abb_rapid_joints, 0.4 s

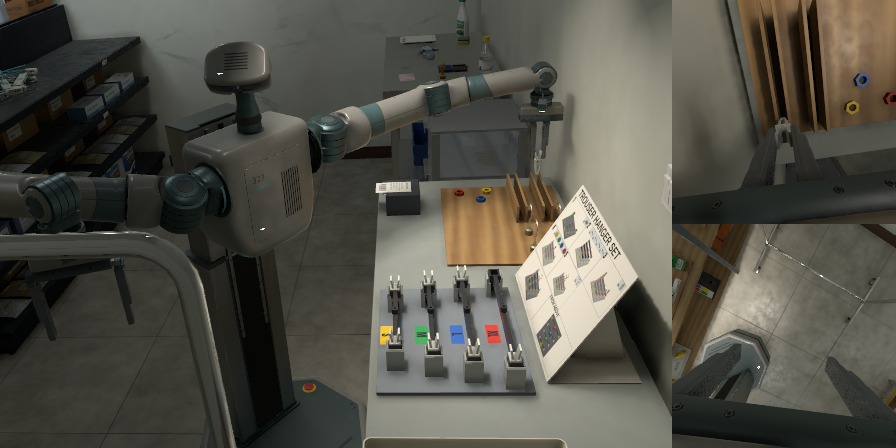R joints 61 124 -42 128 -64 97 -135, 220 -564 284, 0 -1 -100, -54 -84 1, 128. L joints 79 87 -67 48 82 -98 -92, 366 902 144, 0 0 -100, -80 -60 0, 22. Torso joints 692. Base. Camera 1255 -945 974, -62 63 -47, 74 67 -8
T_ROB_R: MoveAbsJ [61.0,123.8,-42.5,127.9,-63.7,97.5,-135.0], vmax, fine, tool0;
T_ROB_R: g_MoveTo 128.0;
T_ROB_L: MoveAbsJ [78.8,86.8,-67.0,48.4,81.8,-98.2,-92.4], vmax, fine, tool0;
T_ROB_L: g_MoveTo 21.5;
Set_torso [691.9];
Set_base [0.0,0.0,0.0];

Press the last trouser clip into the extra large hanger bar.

T_ROB_L: MoveAbsJ [80.9,89.5,-63.2,67.8,83.0,-106.4,-76.0], vmax, fine, tool0;
T_ROB_L: g_MoveTo 0.0;
Set_base [0.0,-0.2,0.0];
